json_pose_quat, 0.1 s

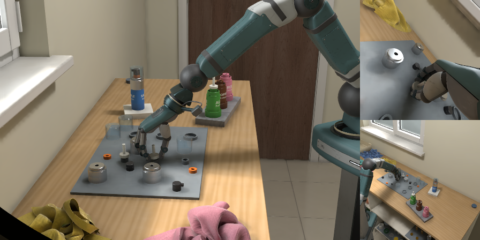R 636 -164 833, 0 0 -100, 95 -30 0, 21, tips 15 29 124, 24 65 126, 7 66 125. Base. Camera 1145 991 1411, -42 -83 -35, -89 46 -1
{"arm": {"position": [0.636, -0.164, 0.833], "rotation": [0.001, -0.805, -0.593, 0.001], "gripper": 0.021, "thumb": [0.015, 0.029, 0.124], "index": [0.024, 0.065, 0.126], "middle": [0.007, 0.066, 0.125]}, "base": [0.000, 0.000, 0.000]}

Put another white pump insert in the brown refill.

{"arm": {"position": [0.635, -0.166, 0.854], "rotation": [0.000, -0.806, -0.592, 0.001], "gripper": 0.006, "thumb": [0.016, 0.042, 0.121], "index": [0.022, 0.059, 0.123], "middle": [0.006, 0.061, 0.123]}}
